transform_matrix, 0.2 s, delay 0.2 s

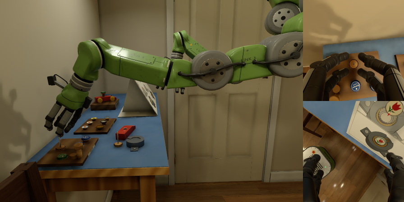R 548 -202 119, 19 23 -95, 80 -60 2, 126, tips 18 -74 147, 18 74 147, -18 74 147, -18 -74 147. L 786 311 82, 53 9 -84, 16 -99 0, 16, tips 18 16 147, 18 -16 147, -18 -16 146, -18 16 146. Base. Camera 350 776 288, 28 -93 -23, -96 -28 -3
right matrix: 0.564 0.802 0.194 0.548 0.770 -0.597 0.227 -0.202 0.298 0.021 -0.954 0.119; gripper: 0.126; thumb: 0.018 -0.074 0.147; index: 0.018 0.074 0.147; middle: -0.018 0.074 0.147; ring: -0.018 -0.074 0.147
left matrix: 0.834 0.155 0.530 0.786 0.130 -0.988 0.085 0.311 0.537 -0.002 -0.844 0.082; gripper: 0.016; thumb: 0.018 0.016 0.147; index: 0.018 -0.016 0.147; middle: -0.018 -0.016 0.146; ring: -0.018 0.016 0.146
base: 0.000 0.000 0.000

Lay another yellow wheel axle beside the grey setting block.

right matrix: 0.564 0.802 0.195 0.548 0.770 -0.597 0.227 -0.202 0.299 0.022 -0.954 0.119
left matrix: 0.828 0.160 0.538 0.794 0.134 -0.987 0.087 0.311 0.545 0.000 -0.839 0.069; gripper: 0.017; thumb: 0.018 0.016 0.146; index: 0.018 -0.016 0.146
